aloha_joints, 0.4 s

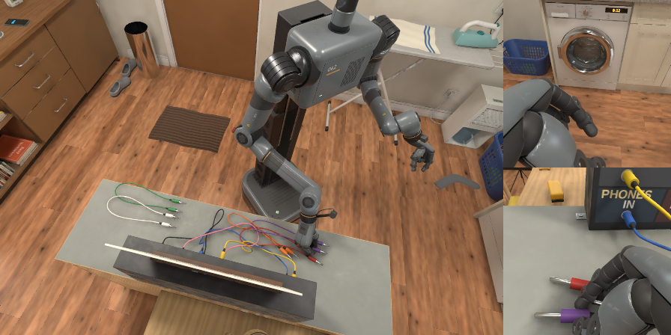R joints -11 19 -22 97 -22 -57 114, 503 -282 15, 42 29 -86, 36 -92 -13, 0, tips 16 35 123, 24 58 125, 6 45 64, -13 42 57. L joints -13 25 -26 126 -19 -81 115, 482 240 167, 48 -30 -83, -35 -93 14, 12, tips 17 -27 123, 25 -66 125, 6 -44 75, -13 -40 67. Torso joints 797. Base. Camera 594 -684 1076, -43 31 -85, 52 85 5
[-0.219, 0.440, -0.462, 2.192, -0.335, -1.405, 2.002, 0.12, 0.017, -0.027, 0.123, 0.025, -0.066, 0.125, 0.006, -0.044, 0.075, -0.013, -0.040, 0.067, -0.200, 0.335, -0.383, 1.694, -0.387, -1.000, 1.996, 0.00, 0.016, 0.035, 0.123, 0.024, 0.058, 0.125, 0.006, 0.045, 0.064, -0.013, 0.042, 0.057, 0.797, 0.000, 0.000, 0.000]

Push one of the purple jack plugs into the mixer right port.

[-0.219, 0.440, -0.461, 2.192, -0.335, -1.405, 2.002, 0.12, 0.017, -0.026, 0.123, 0.025, -0.066, 0.125, 0.006, -0.044, 0.074, -0.013, -0.040, 0.067, -0.198, 0.336, -0.383, 1.706, -0.380, -1.011, 1.985, 0.00, 0.019, 0.043, 0.121, 0.024, 0.050, 0.122, 0.006, 0.045, 0.063, -0.013, 0.042, 0.057, 0.796, 0.000, 0.000, 0.000]
